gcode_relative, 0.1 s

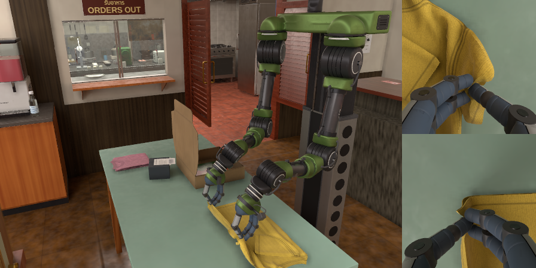R 550 45 55, 13 0 -99, -99 3 -13, 0, tips 0 -5 145, 12 4 146, -12 5 146. L 577 344 96, 13 0 -99, 99 -3 13, 0, tips 0 8 145, 12 -3 147, -12 -4 147. Base. Camera 1082 1131 805, -38 -86 -34, -91 42 -2

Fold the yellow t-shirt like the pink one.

T1 G91 G1 X-2.2 Y0.0 Z1.1 A0.2 B-0.6 C0.0 S0.0
T2 G91 G1 X-5.2 Y0.3 Z2.5 A-0.1 B-0.5 C0.0 S0.0
